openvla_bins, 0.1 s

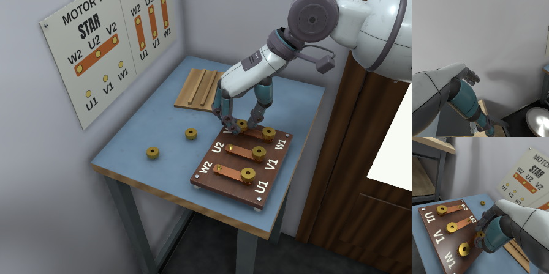R 79 -31 741, 4 70 71, -100 9 -3, 15, tips 22 41 153, 34 74 154, 9 78 155. L -287 111 244, 4 70 72, 90 28 -33, 119, tips 21 13 152, 30 -130 154, 6 -130 154. Base. Camera 570, -4 -70 -71

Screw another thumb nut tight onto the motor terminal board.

128 128 128 129 146 146 0 128 128 128 128 128 128 128 128 128 128 128 128 128 128 128 255 128 128 128 128 128 128 128 128 128 128 128 128
